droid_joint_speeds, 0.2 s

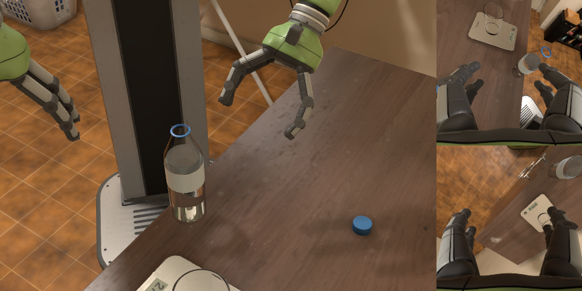R joints -2 24 80 8 120 148 31, 600 -183 309, 0 0 -100, 0 100 0, 126, tips 18 -74 147, 18 74 147, -18 74 147, -18 -74 147. L joints 19 -42 81 68 77 -107 81, 503 159 202, 45 -57 -69, -57 -77 27, 99, tips 18 58 146, 18 -57 147, -18 -57 147, -18 57 147. Torso joints 767. Camera 1196 1 770, -74 10 -67, 16 99 -4

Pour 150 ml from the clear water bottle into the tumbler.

[0.00, 0.00, 0.00, 0.00, 0.00, 0.00, 0.00, 0.00, 0.000, 0.000, 0.000, 0.000, 0.000, 0.000, 0.000, 0.000, 0.000, 0.000, 0.000, 0.000, 0.05, 0.02, -0.36, 0.00, 0.25, 0.28, -0.69, 0.21, 0.000, 0.000, 0.000, 0.000, 0.000, 0.000, 0.000, 0.000, 0.000, 0.000, 0.000, 0.000, 0.000]
